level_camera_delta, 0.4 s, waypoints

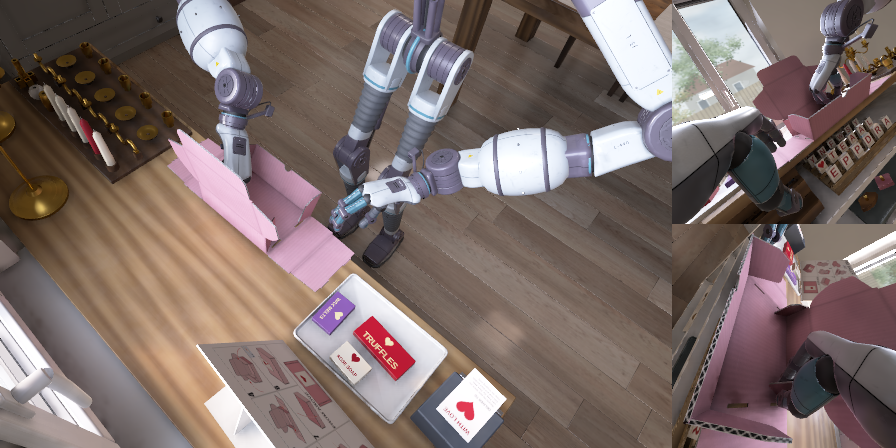R -228 935 701, -48 86 -15, 33 2 -94, 0, tips 19 45 153, 28 62 154, 6 64 152. L 93 937 625, -54 81 -24, 73 59 35, 81, tips 22 -7 154, 30 -109 155, 6 -109 154. Camera 1720, 5 83 55, 100 -6 0

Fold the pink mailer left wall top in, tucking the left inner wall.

R498515503502499500500t505523492i501486494m500497499 L530550520489486520501t499500500i500499500m500499500
